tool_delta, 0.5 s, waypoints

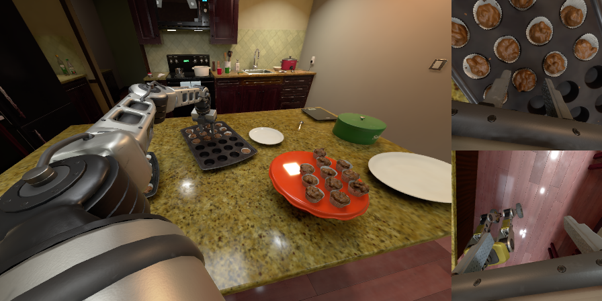R 429 44 -188, 0 100 0, 65 0 -76, 110. L -97 373 700, 5 97 24, 97 1 -24, 49. Base. Head 49 35. Camera 441, 0 58 81, 100 0 0

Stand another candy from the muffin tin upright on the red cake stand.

R500500500 L493500530500499500497 B499500500
